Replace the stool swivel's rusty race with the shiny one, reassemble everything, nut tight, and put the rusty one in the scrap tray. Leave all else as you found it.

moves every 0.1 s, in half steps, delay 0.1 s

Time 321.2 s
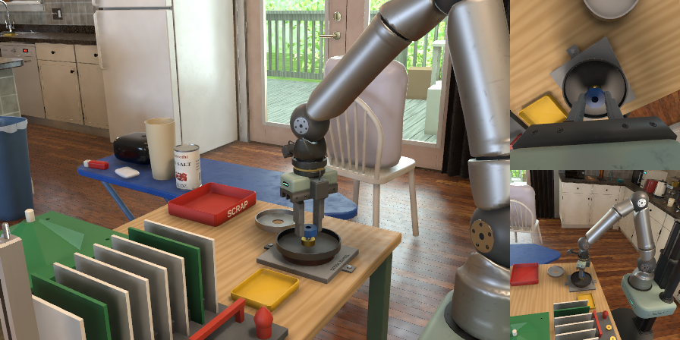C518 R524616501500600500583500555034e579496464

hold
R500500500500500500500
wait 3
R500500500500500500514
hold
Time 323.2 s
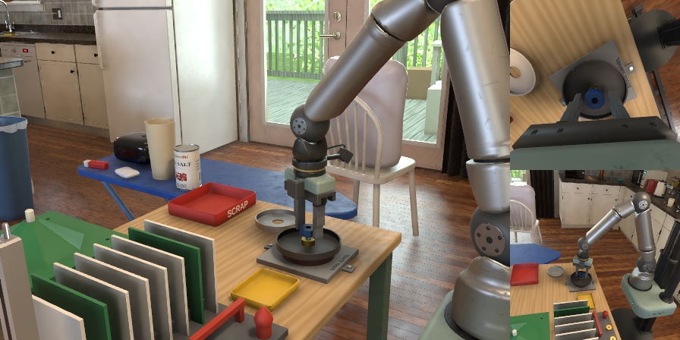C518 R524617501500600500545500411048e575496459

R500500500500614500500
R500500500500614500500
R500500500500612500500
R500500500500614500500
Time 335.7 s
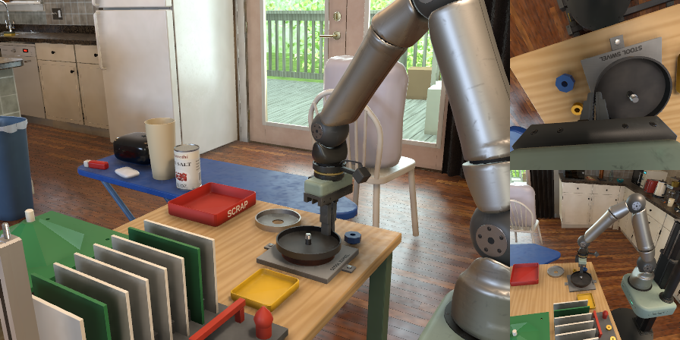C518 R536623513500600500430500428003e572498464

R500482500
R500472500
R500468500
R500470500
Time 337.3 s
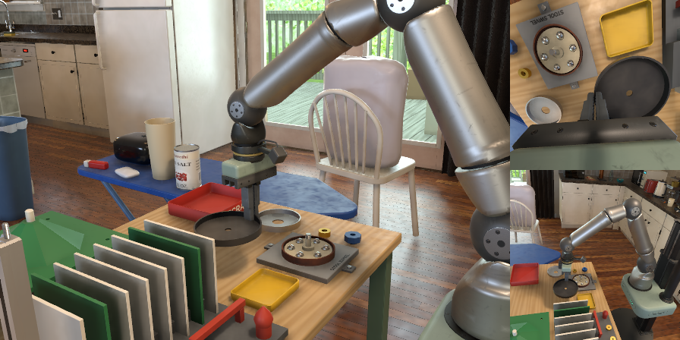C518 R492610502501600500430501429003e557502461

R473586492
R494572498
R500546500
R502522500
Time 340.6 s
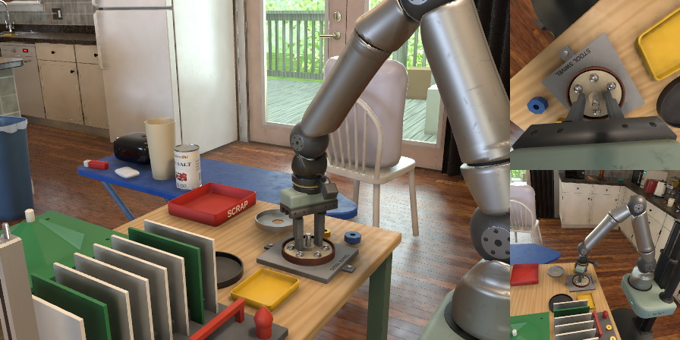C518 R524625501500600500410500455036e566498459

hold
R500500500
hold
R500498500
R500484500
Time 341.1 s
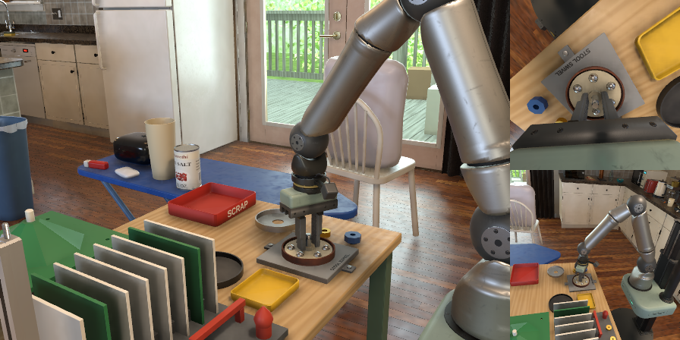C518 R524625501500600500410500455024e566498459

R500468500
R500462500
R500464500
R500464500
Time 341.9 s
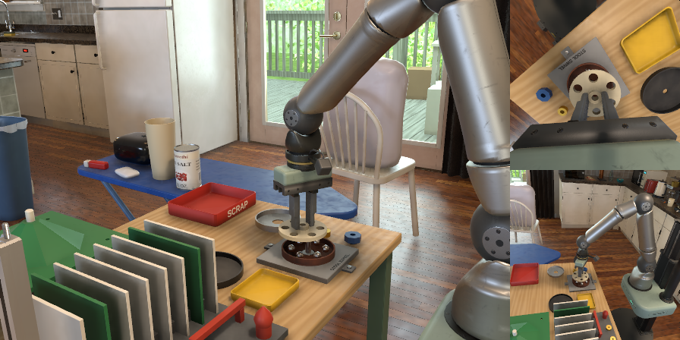C518 R517613499501600500410500455024e569496454

R410500477
R410500475
R410500475
R410500477
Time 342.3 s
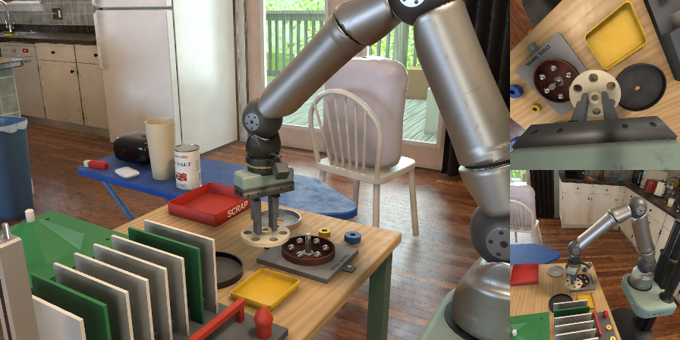C518 R499613495501600500410501456024e561499456

R410504477
R414516476
R420530480
R443548484
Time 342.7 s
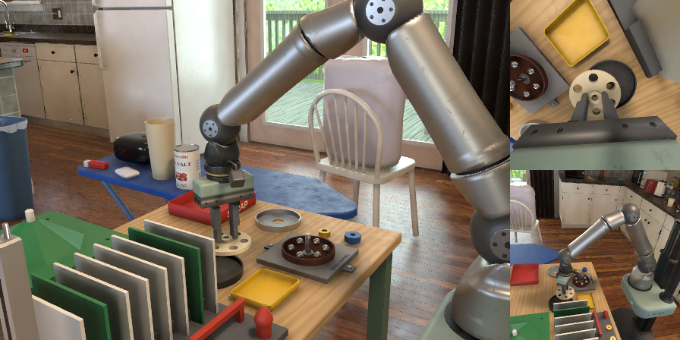C518 R480615489501600500410501456024e549505457

R467556490
R486544497
R496526500
R500518500
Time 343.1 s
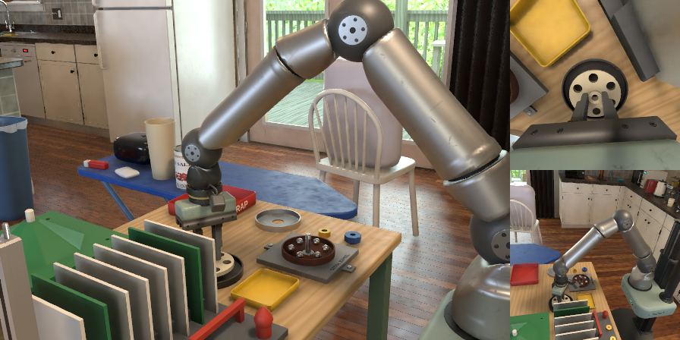C518 R473625488501600500410500455024e539512459

R500516500
R502510500
hold
R500500500
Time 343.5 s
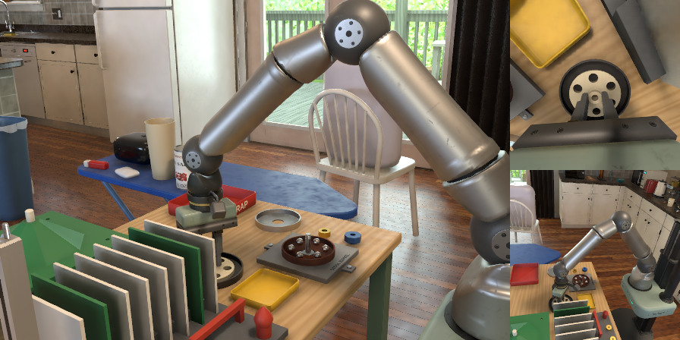C518 R473628488500600500410500455024e538513460

hold
R500500500500500500510
R500500500500500500507
hold
hold
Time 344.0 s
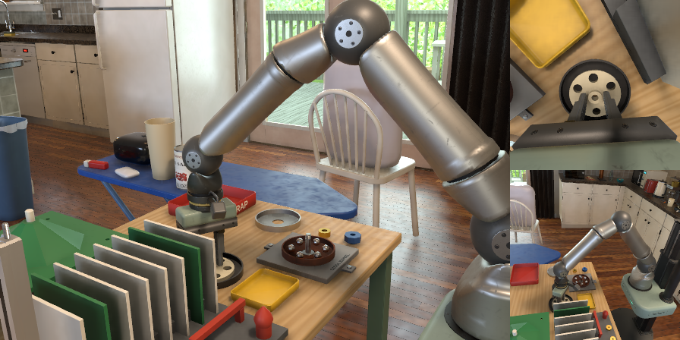C518 R473628488500600500410500455031e538513460

R500498500
R500486500
R504472502500502500500
R526460504500516500500
R553454506500532500500
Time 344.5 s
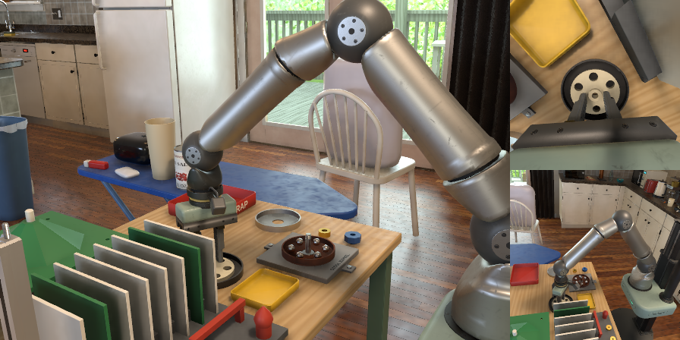C518 R473625488500600500410500456031e540512459

R575464510500546502500
R589482513500558500500
R595494513500564498500
R595500513500564500500
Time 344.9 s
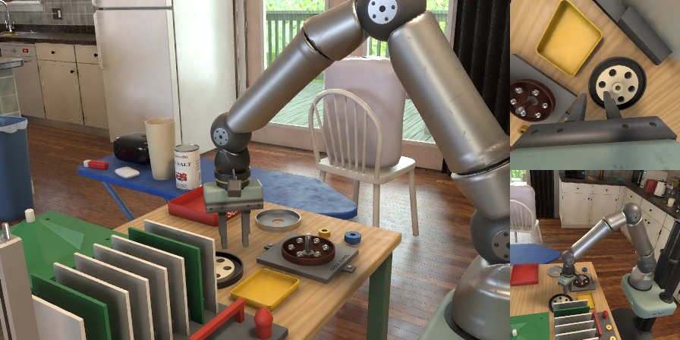C518 R489618490500600500401500488031e551503455

R597502513500564500500
R595504513500564500500
R583514512500554498500
R567522509500542498500
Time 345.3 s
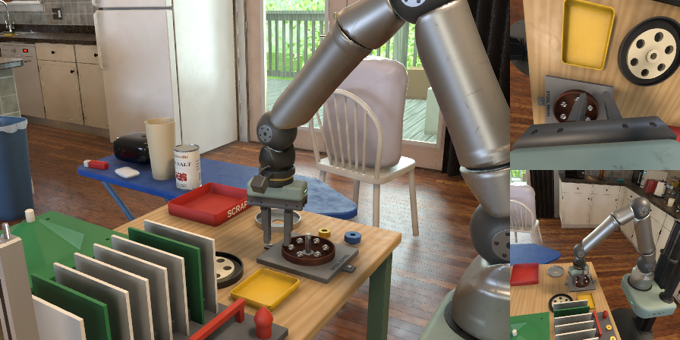C518 R513618493499600500409499542031e563497451

R536518505500524500500
R512506501
R500500500
hold
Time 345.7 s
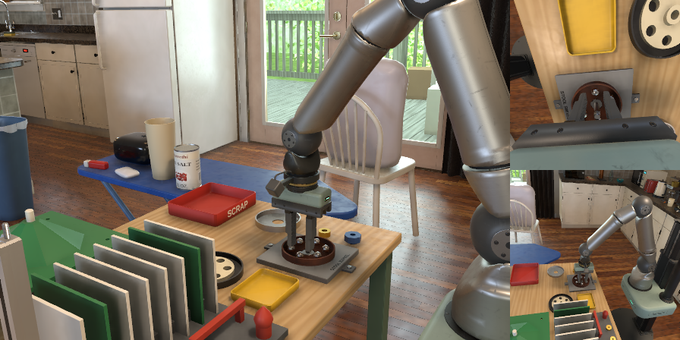C518 R519621494499600500417499555031e564496451

hold
hold
R500504500500500500493
R500508502
R500512502
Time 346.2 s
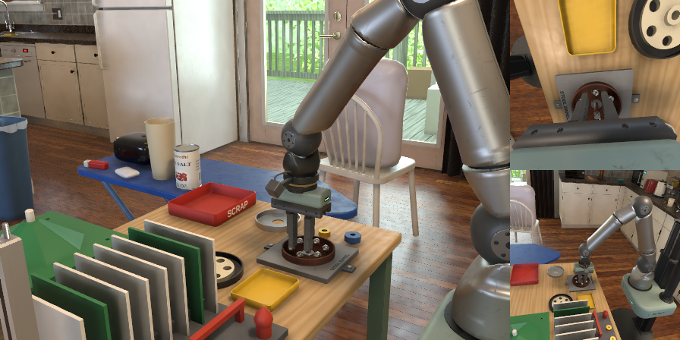C518 R519622494500600500417500555024e564497451

R500516500
R500518498
R500518500
R500512500
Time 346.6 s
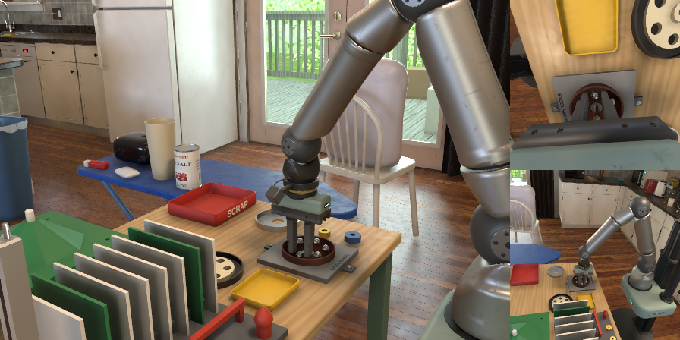C518 R519626494500600500417500555024e561498453

hold
hold
hold
R500500500500500500488
hold
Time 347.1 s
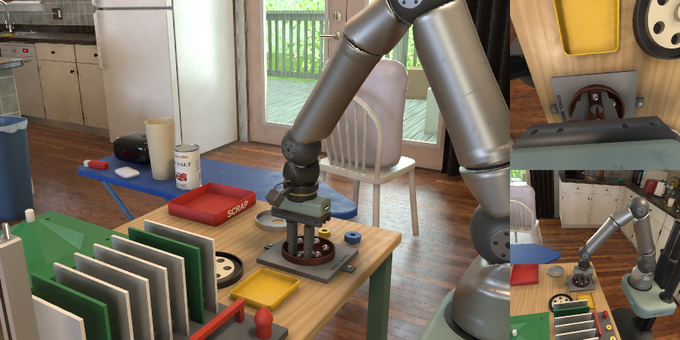C518 R519626494500600500417499555024e561498453

hold
hold
R500490500500500500497
R500474500
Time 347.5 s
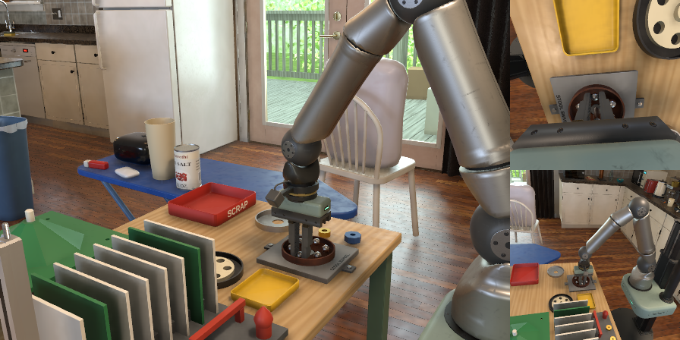C518 R519626494500600500417500555015e561498453

R491466491500486500500
R474472472500462500500
R461482461500444498500
R459492457500432498500
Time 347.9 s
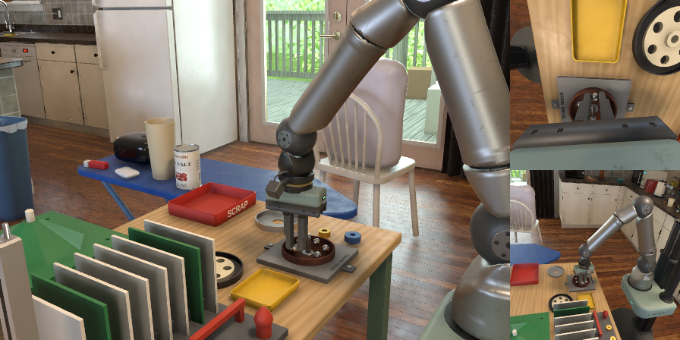C518 R516620490500600500408500538015e564496450

R459498455500426500500
R458498453500424500500
R456500453500424500500
R456502453498426500500
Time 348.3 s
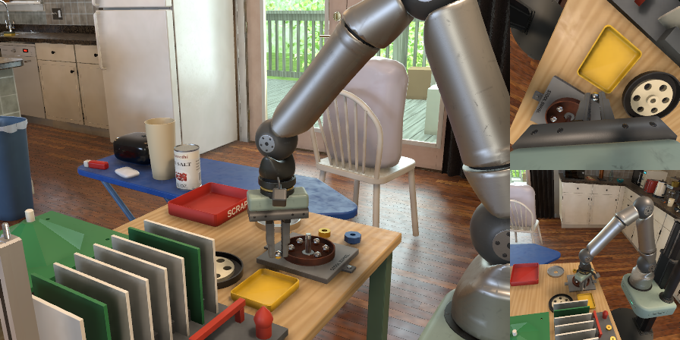C518 R505619479500600501403500475015e562497448

R459504455498426500500
R459508455500426500500
R461518459500432500500e477512512
R465528464500444502500
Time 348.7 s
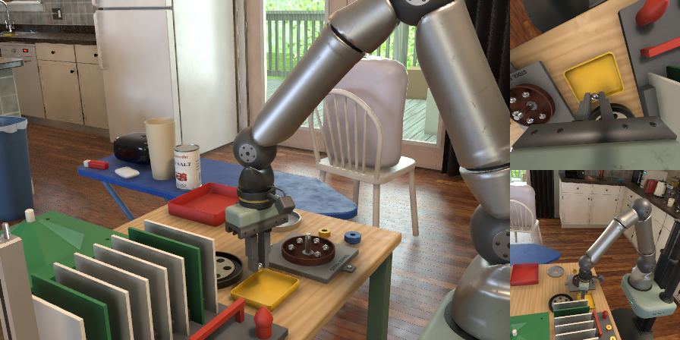C518 R497621470500600500427500432015e559498449

R478532478500462500500
R491526489500482500500
R498520498
R500518500
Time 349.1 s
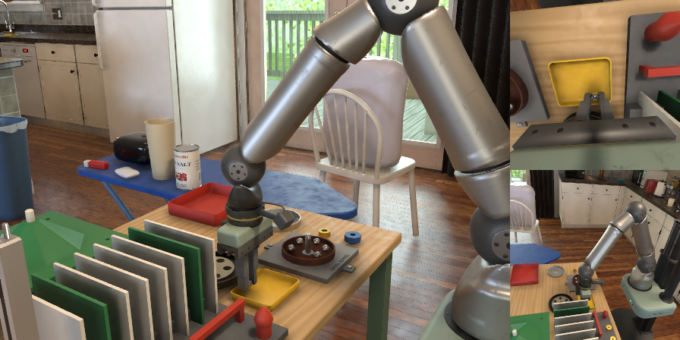C518 R493627466500600500445500416015e553501451

R500514500
hold
hold
hold
R500500500500500500509
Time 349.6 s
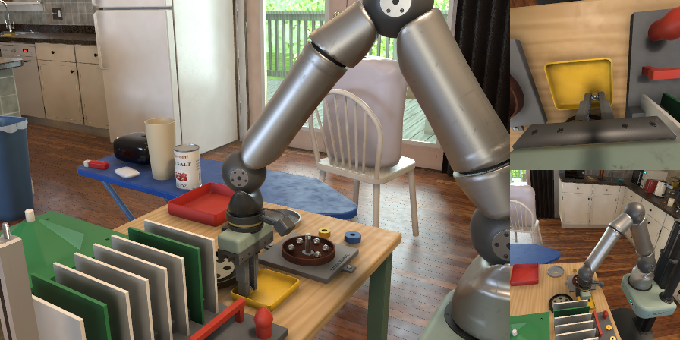C518 R493629466500600500445500416015e551502452

hold
hold
hold
R500498500
R500486500
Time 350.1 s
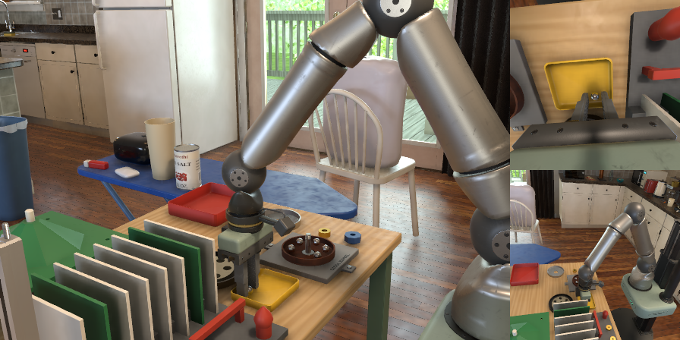C518 R493629466500600500445500416024e551502452

R502472504
R511458519500494500500
R523454536500486500500
R536464555500476500500
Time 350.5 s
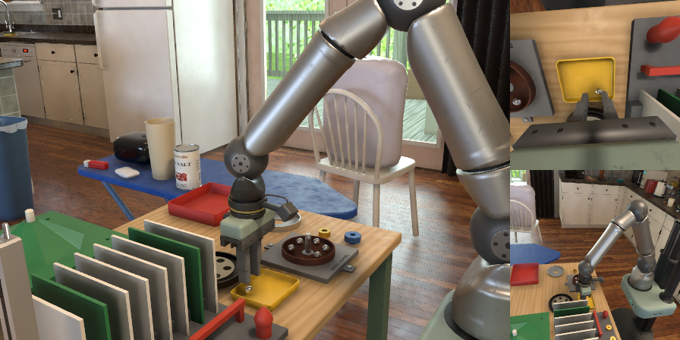C518 R495621470500600500449500414024e558499451

R545482569500470500500
R548494577500468500500
R548498577500466498500
R548502577500466498500
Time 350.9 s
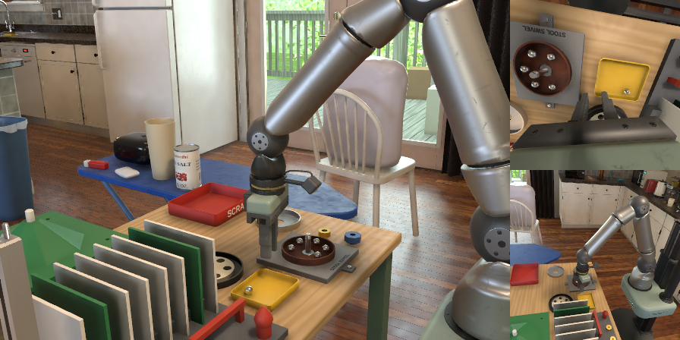C518 R506618486500600500472500404024e565497456

R546504575500468500500
R541512567500474500500
R534518554500478500500
R518514531
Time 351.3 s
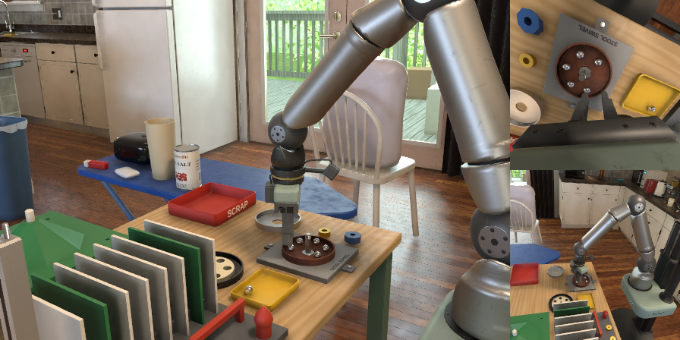C518 R514620499500600499491499400024e567498461

hold
R500500500502500500500
hold
hold
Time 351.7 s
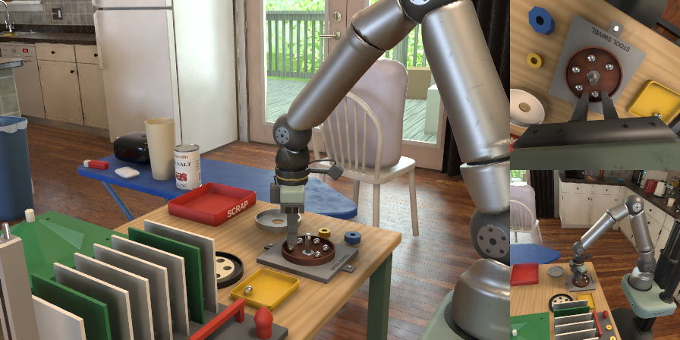C518 R516621502500600500494500400024e567499463

R500510500
R500520500
R500522500
R500520500
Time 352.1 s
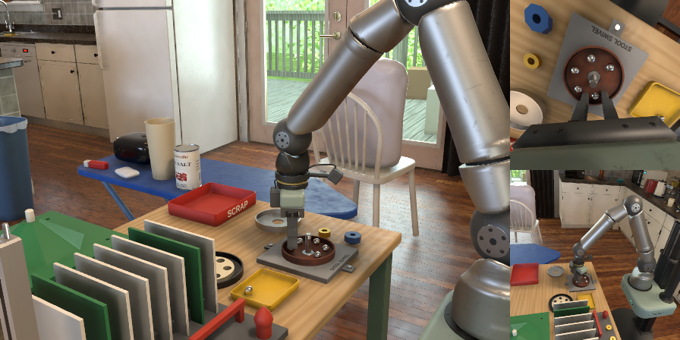C518 R516624502500600500494500400024e566500464

R500514500
hold
hold
R500500500500500500488
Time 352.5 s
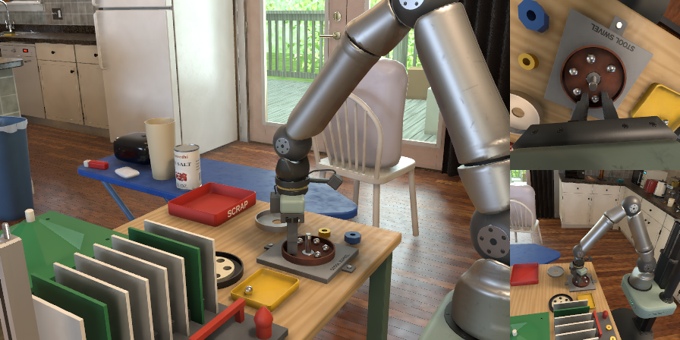C518 R516626502500600500494500400024e565501466

hold
hold
hold
R500496500
R500482500
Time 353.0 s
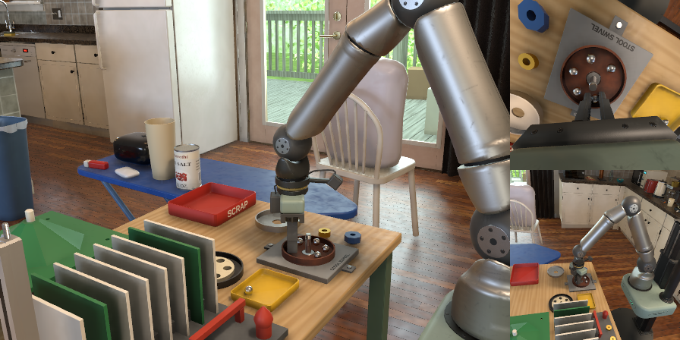C518 R516626502500600500494500400015e565501466

R500468494
R492466469500510500500
R484472441500520500500
R478482421500526500500
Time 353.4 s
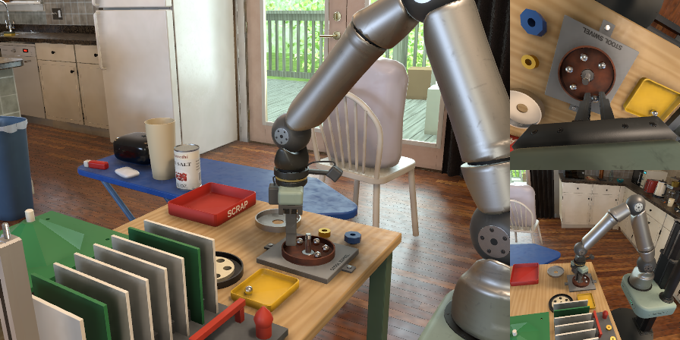C518 R514620497500600500489500401015e567498461

R476492414500530500500
R475498410498532500500
R475500410498532500500
R475506410500532500500
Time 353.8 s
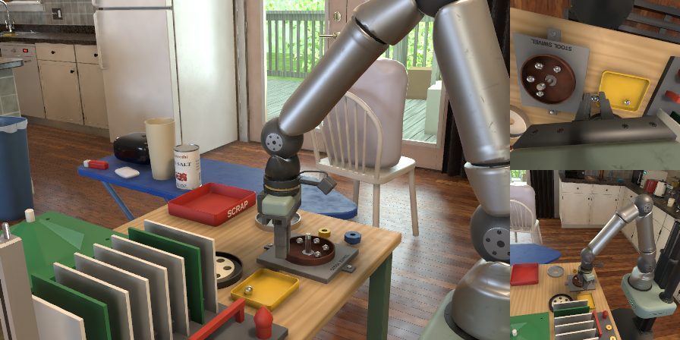C518 R508618475500600500463500407015e567495451

R476514414500532500500
R481528429498526500500
R486540449498518500500
R492534475500510500500
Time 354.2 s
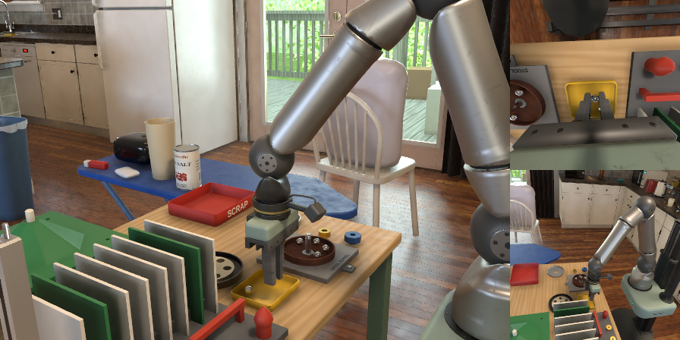C518 R504623461500600500447500415015e564496447

R497522492
R500518500
R500518500
R500510500
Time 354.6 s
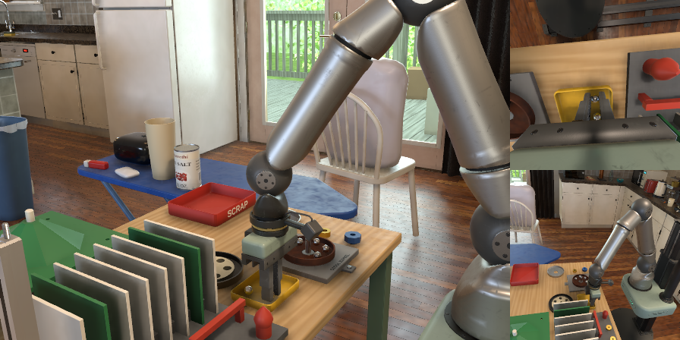C518 R504629459500600500445500417015e558498448

hold
hold
R500500500500500500509
hold
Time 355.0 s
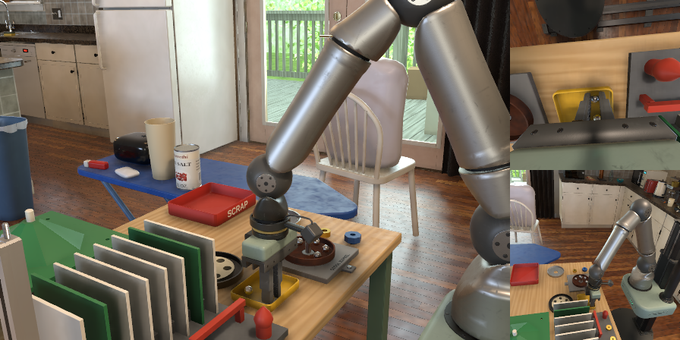C518 R504629459500600500445500417018e558498448

hold
hold
R500492500
R500480500
R507466510500504500500
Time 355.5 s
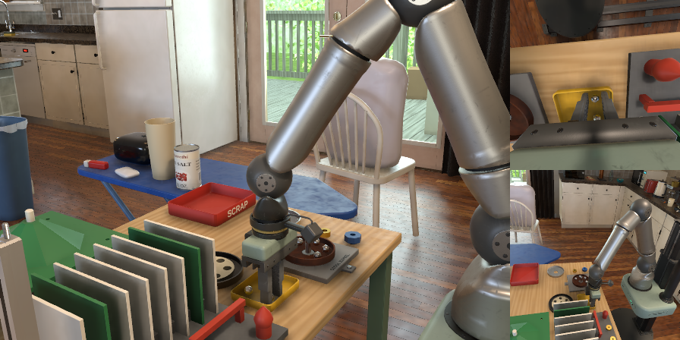C518 R504628459500600500445500417024e558498448

R518454527500510500500
R531458546500518500500
R543474563500528500500
R549488573500532500500
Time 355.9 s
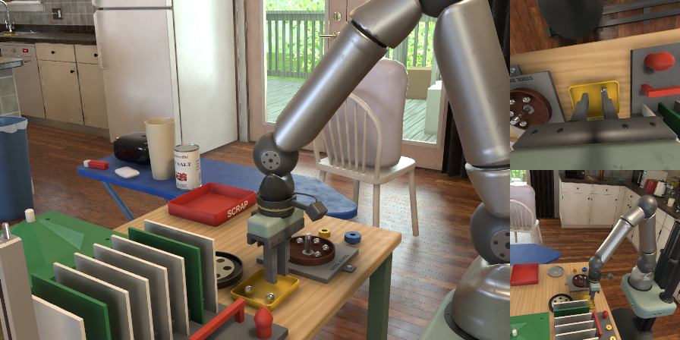C518 R508620464500600500438500421024e567495446

R552494574500532500500
R552500574500532500500
R552504574500534500500
R547508569500530498500
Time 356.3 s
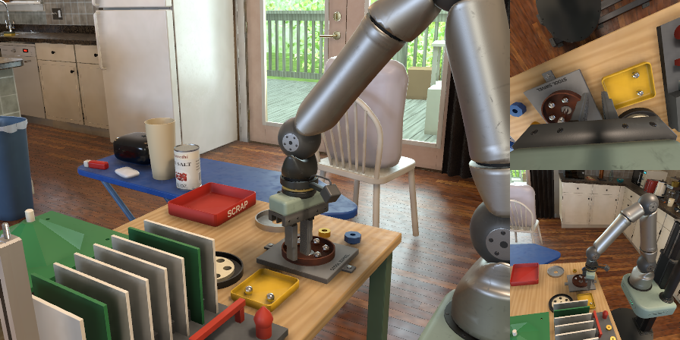C518 R519618480499600500421500439024e572494448

R540516559500524498500
R529516540500516500500
R513508517
R502502504502502500500
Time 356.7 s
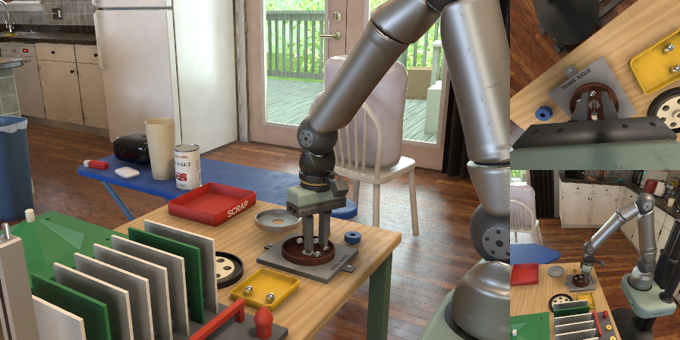C518 R528621493500600499411500455024e572495453

hold
hold
R500510500
R500518500
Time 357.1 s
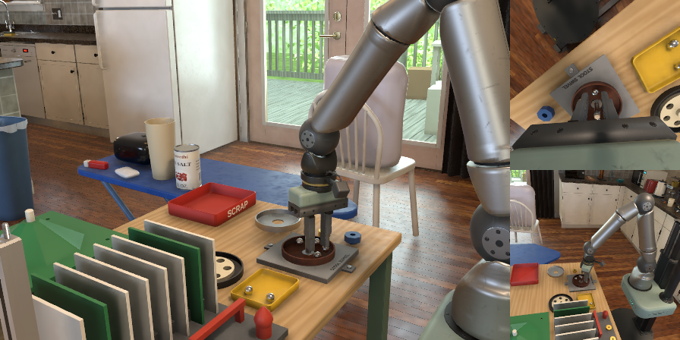C518 R528621494500600500410500456024e572495453

R500522500
R500522498
hold
R500504500
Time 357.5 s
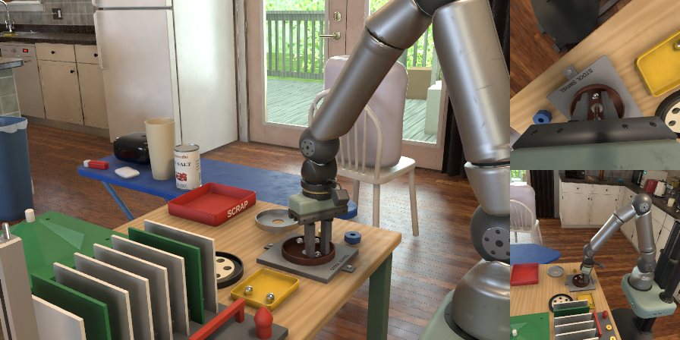C518 R528626494500600500410500455024e569496455

hold
hold
R500500500500500500488
hold
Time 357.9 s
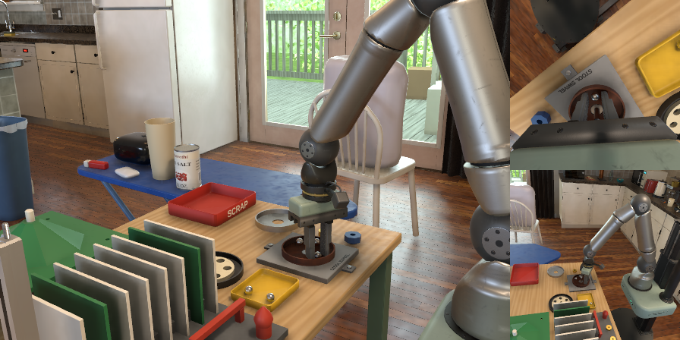C518 R528626494500600500410500455021e569496456

hold
hold
R500496500
R500482500
R496468496500498500500
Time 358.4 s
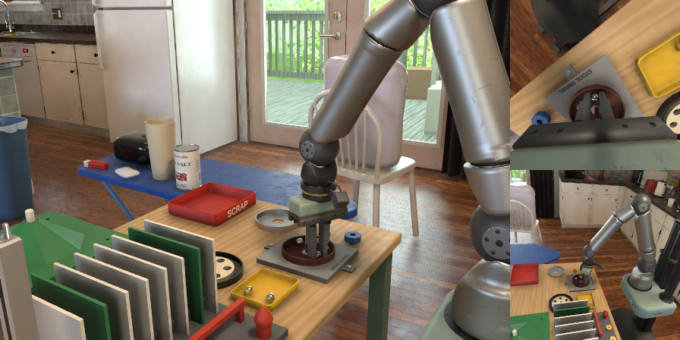C518 R528626494500600500410500455015e569496455

R478466478500490500500
R459472457500482500500
R446484444500474500500
R439494436500470500500
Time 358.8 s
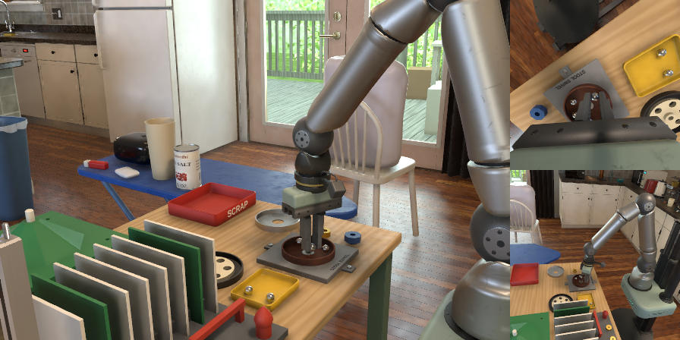C518 R523619489500600500414500449015e572494451

R437498434500468500500
R437500434498468500500
R437506434498468500500
R439514438500468500500
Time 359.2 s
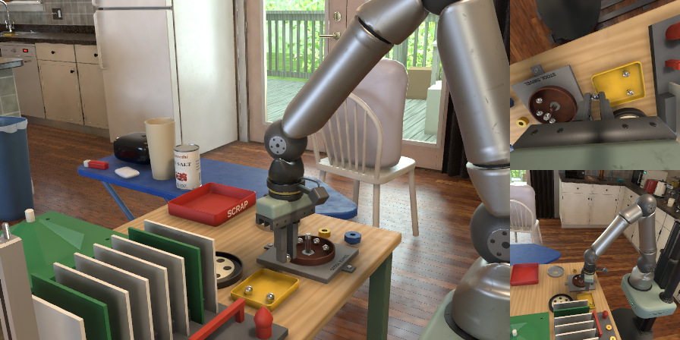C518 R509618474500600500429500430015e567495448

R452526449500474500500
R465538462500482500500
R481534481500490502500
R494522494
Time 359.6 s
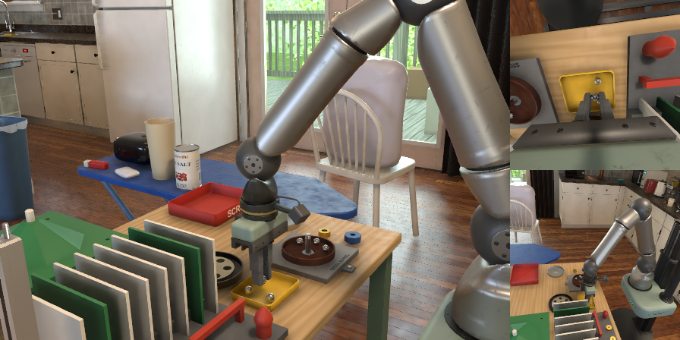C518 R499624463501600500444501417015e558499449

R502516500
R500516500
R500510500
hold
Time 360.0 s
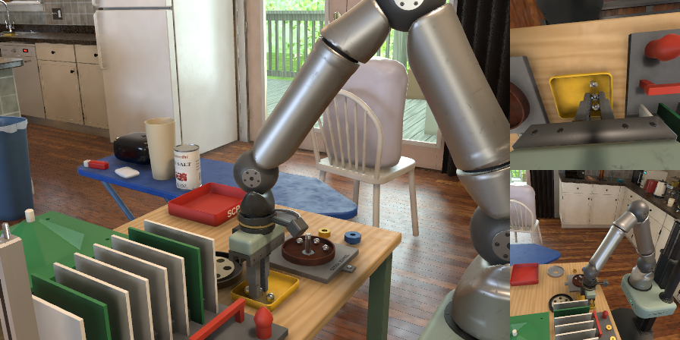C518 R498629462500600500445500417015e554500450

hold
hold
R500500500500500500509
hold
hold
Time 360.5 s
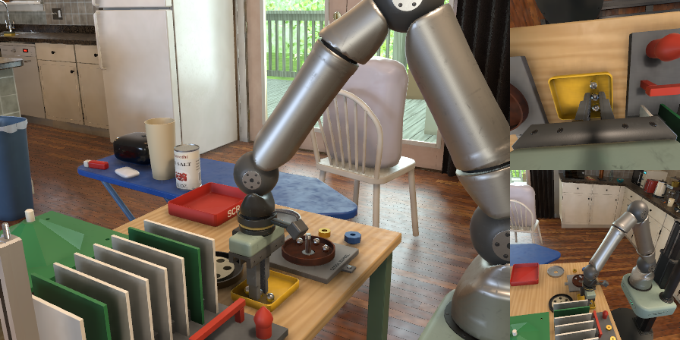C518 R498629462500600500445500417023e554500450

hold
R500494500
R500480500
R505458508500502500500
R509438519500506500500
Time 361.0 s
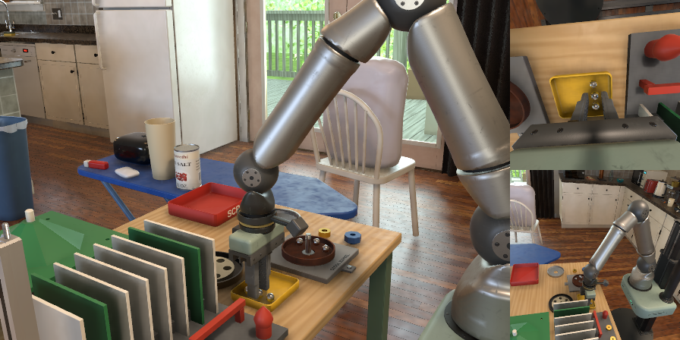C518 R498627462500600500445500417024e556500449

R519436539500514500500
R531452564500522498500
R538472581500526498500
R541488587500528500500
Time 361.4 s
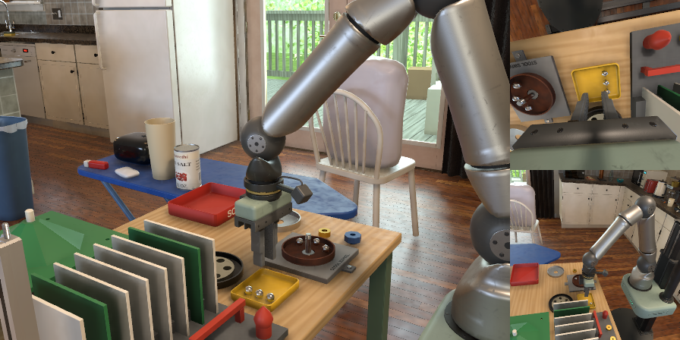C518 R502614471500600500437500423024e566495448

R543498589500528500500
R543500589500528500500
R543504587500528500500
R543512587500528500500
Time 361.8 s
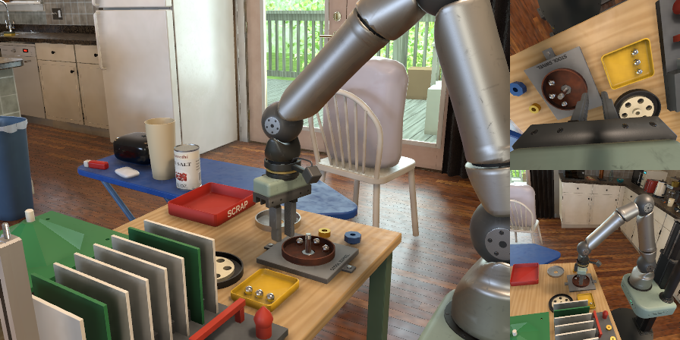C518 R513613493500600500420500440024e569496453

R536526578500524500500
R528542558500518500500
R516540533502512500500e487514535
R507520514
